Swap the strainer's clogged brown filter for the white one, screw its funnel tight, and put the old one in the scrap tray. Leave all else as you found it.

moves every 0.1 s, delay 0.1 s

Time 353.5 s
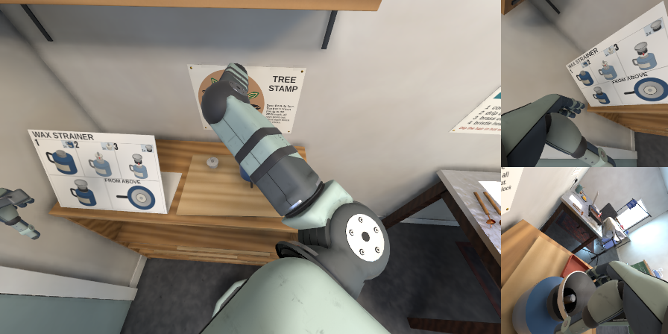C553 R506620367500600500589500454081t512489603i517589604m503590605r489585602e493549322 L390588285500600501570501428081t513510603i518411604m503411605r489410602e403529201 E456552

R502499498500501500500i500504497m501500499e504495501
R502499498500510500500i501499500e519487509
R502499498501522500500i501498501
R502498498501535500500i500499500
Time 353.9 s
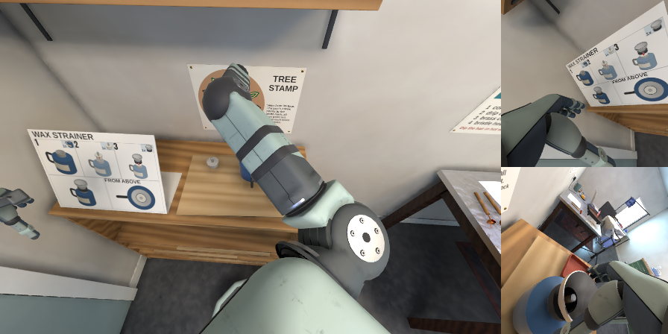C553 R507620367500600500586500449081t512485601i517595602m503594603r490595600e497546323 L390588285500600501570501428081t513510603i518411604m503411605r489410602e404529201 E456552

R502498498500544500500
R501497497500551500500i500501499
R501498496500556500500
R500499496500558500500
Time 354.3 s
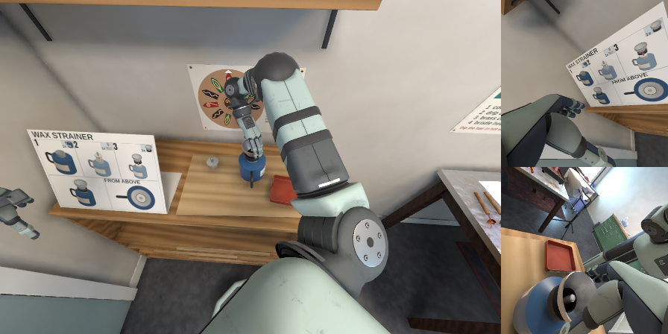C553 R507619366500600500540500408081t512485601i517591604m504594603r490595600e520541333 L390588285500600501570501428081t513510603i518411604m503411605r489410602e403529201 E456552

R499499496500559500500
R499499496501559500500
R499499496501559500500i500504498
R499499496500558500500
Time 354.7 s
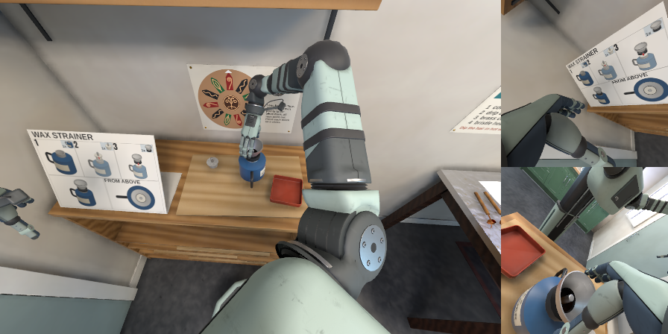C553 R506619365500600500456500410081t512485601i517590604m504594603r490595600e540536333 L390588285500600501570501428081t513510603i518411604m503411605r489410602e403529201 E456552

R498499497500559500500
R498499497500559500500e533480478
R498499498500559500500
R498499499501559499500
